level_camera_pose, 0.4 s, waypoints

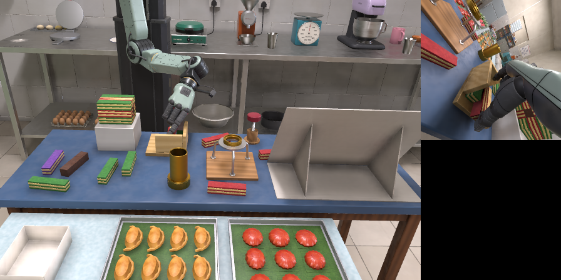R -121 545 1086, -45 86 -23, 1 -26 -97, 82, tips 20 -13 147, 20 123 149, 8 52 89, -13 49 79. Base. Camera 602, 2 47 88, 100 -3 0
R470636522455586477501474403082t500500500i500500500m500500500r500500500 B500500500

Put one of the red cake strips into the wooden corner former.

R470633518455579458501454411082t500501500i500502499r500500499
